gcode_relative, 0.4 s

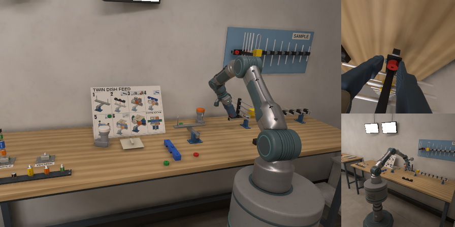R 545 -468 99, -23 -48 -85, 90 -44 0, 36. Base. Camera -312 943 631, 67 -67 -33, -69 -72 5

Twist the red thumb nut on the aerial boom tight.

G91 G1 X2.1 Y-1.7 Z-0.8
